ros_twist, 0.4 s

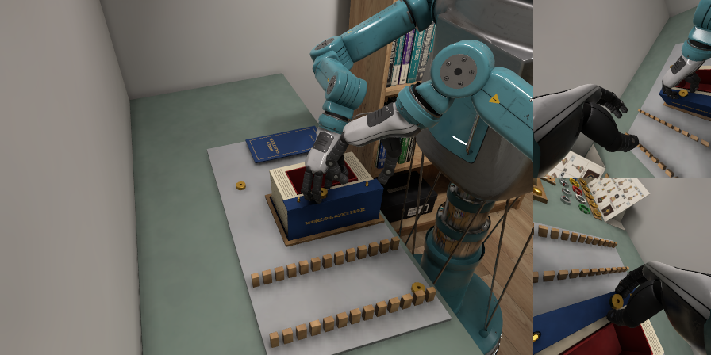R 479 52 129, 0 -1 -100, 82 57 -1, 34, tips 15 21 125, 24 71 126, 7 71 125. L 482 229 311, 0 0 -100, -90 43 0, 46, tips 15 -16 124, 24 -77 125, 7 -77 125. Base. Camera 756 698 748, -18 -75 -64, -96 28 -5

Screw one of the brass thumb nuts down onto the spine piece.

right_twist: {linear: {x: 0.000, y: 0.000, z: -0.001}, angular: {x: 0.00, y: 0.01, z: 1.72}}
right_gripper: {position: 0.035}
right_thumb: {thumb_x: -0.001, thumb_y: 0.003, thumb_z: 0.000}
right_index: {index_x: 0.000, index_y: 0.000, index_z: 0.000}
right_middle: {middle_x: 0.000, middle_y: 0.000, middle_z: 0.000}
left_twist: {linear: {x: 0.000, y: 0.000, z: 0.000}, angular: {x: 0.00, y: 0.00, z: 0.00}}
left_gripper: {position: 0.046}
left_thumb: {thumb_x: 0.000, thumb_y: 0.000, thumb_z: 0.000}
left_index: {index_x: 0.000, index_y: 0.000, index_z: 0.000}
left_middle: {middle_x: 0.000, middle_y: 0.000, middle_z: 0.000}
cmd_vel: {linear: {x: 0.000, y: 0.000}, angular: {z: 0.000}}
